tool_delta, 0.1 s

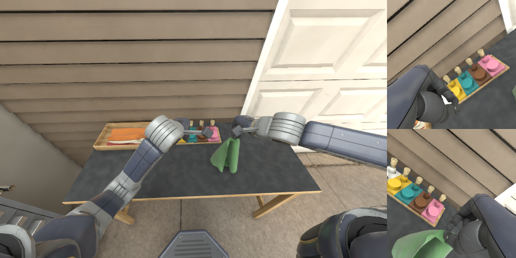R 170 408 358, -10 98 15, -14 -17 98, 0, tips 16 41 123, 16 56 125, 7 45 63, -10 43 56, -22 42 51. L -27 409 348, 9 98 16, -7 17 -98, 0, tips 15 -40 125, 17 -51 125, 6 -44 69, -10 -41 62, -21 -40 56. Base. Camera 672, 0 72 70, 100 0 0

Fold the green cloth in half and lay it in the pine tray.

R500500500500500500501t501515494i503483493m500500500r500500500l501499500 L500500500t500498499i500500499m500500503r500500502l500501501 B500500500
